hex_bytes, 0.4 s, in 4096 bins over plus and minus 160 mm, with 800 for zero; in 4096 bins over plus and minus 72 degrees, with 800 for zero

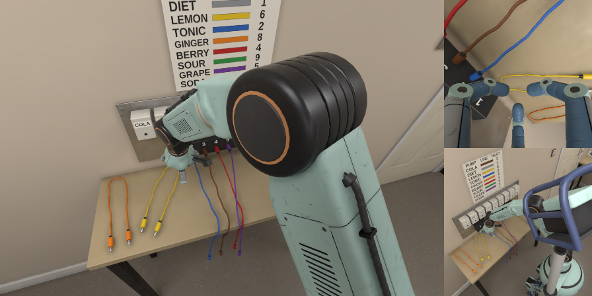R -138 552 466, -9 96 28, -74 13 -66, 30, tips 0 -23 133, 20 11 133, -20 12 132. Base. Camera 1515, 0 69 72, 100 0 0

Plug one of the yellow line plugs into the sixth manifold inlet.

8A1B7272F7408BC4E5CA3800800800800800800800800800800800800
